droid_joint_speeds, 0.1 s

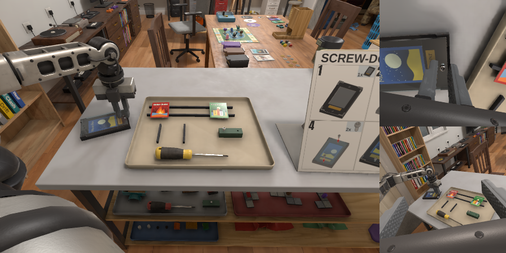R joints 60 35 -4 119 -75 78 0, 375 -107 440, 24 96 -15, 97 -25 -5, 110. L joints 45 82 -52 89 -96 84 45, 387 509 33, 0 0 -100, 64 -77 0, 16. Torso joints 352. Base. Head 34 43. Camera 108 47 431, 60 41 -68, 57 -82 0

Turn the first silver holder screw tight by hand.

[0.00, 0.00, 0.00, 0.00, 0.00, 0.00, 0.00, 0.00, -0.05, -0.01, 0.06, -0.01, -0.01, 0.01, 2.19, 0.85, 0.000, 0.000, 0.000, 0.00, 0.00, 0.00]
